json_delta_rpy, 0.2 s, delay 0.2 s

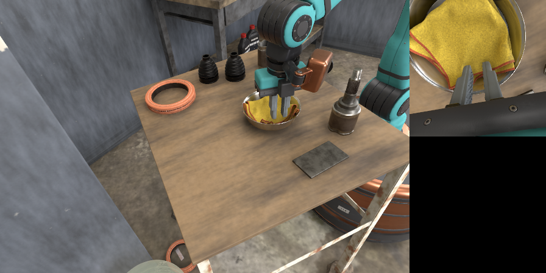R 531 263 859, 0 0 -100, -100 -8 0, 16. Camera 681 778 1297, 6 -72 -69, -99 4 -13

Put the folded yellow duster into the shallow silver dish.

{"arm": {"position": {"x": -0.4, "y": -0.1, "z": -0.6}}}
